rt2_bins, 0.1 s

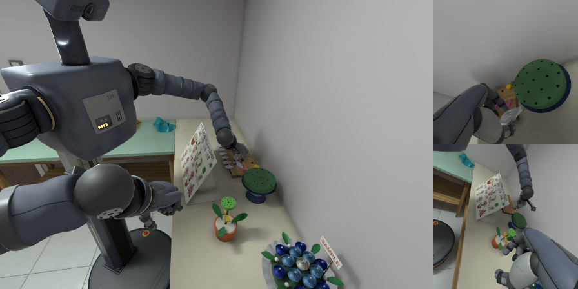R 441 -180 404, 0 0 -100, 0 100 0, 17, tips 15 24 124, 16 69 125, 6 43 74, -10 40 66, -21 39 60. L 493 349 218, -11 11 -99, -49 -87 -4, 12, tips 15 -29 124, 15 -68 125, 6 -43 70, -10 -40 63, -21 -40 57. Base. Camera 664 -408 802, -30 79 -53, 92 38 5

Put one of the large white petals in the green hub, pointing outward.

0 128 128 128 128 128 128 209 128 128 128 128 128 128 128 128 128 128 128 128 128 128 128 133 113 134 128 126 107 233 128 128 128 128 128 128 128 128 128 128 128 128 128 128 128 128 128 128
